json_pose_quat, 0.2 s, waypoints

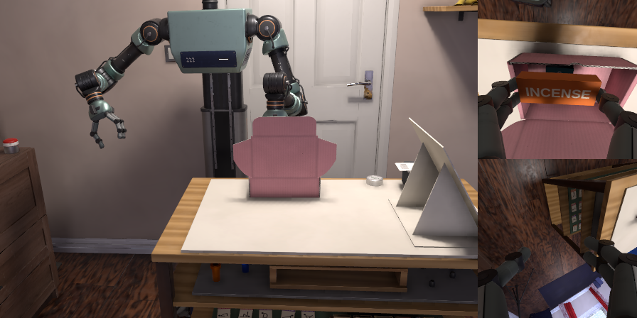R 440 -301 160, 26 41 -88, 0 91 42, 74, tips 0 -46 146, 12 45 147, -12 45 147. L 437 301 127, 16 1 -99, -10 100 -1, 99, tips 0 59 146, 12 -57 147, -12 -57 147. Base. Camera 1887 469 592, -93 -19 -32, -19 98 -3
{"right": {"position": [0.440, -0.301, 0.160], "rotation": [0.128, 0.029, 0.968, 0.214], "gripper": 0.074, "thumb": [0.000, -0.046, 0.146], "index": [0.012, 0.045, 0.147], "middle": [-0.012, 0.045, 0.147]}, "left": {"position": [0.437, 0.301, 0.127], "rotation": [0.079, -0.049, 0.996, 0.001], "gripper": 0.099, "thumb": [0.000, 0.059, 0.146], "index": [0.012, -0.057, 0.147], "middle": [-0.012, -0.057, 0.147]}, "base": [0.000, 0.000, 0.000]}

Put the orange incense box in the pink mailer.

{"right": {"position": [0.441, -0.301, 0.160], "rotation": [0.127, 0.029, 0.968, 0.213]}, "left": {"position": [0.438, 0.301, 0.127], "rotation": [0.078, -0.049, 0.996, 0.000], "gripper": 0.085, "thumb": [0.000, 0.049, 0.147], "index": [0.012, -0.047, 0.148], "middle": [-0.012, -0.048, 0.148]}}
